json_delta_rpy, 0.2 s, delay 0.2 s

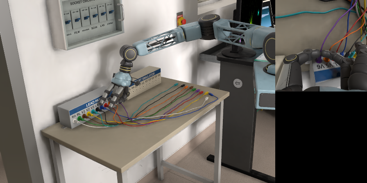R 854 -97 37, 21 23 -95, 28 92 28, 0, tips 0 -14 158, 30 111 167, 0 8 160, -30 110 168. Base. Camera 258 1490 799, 27 -88 -38, -96 -27 -6

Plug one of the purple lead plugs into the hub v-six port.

{"arm": {"position": {"x": 0.2, "y": 0.6, "z": 0.0}}}
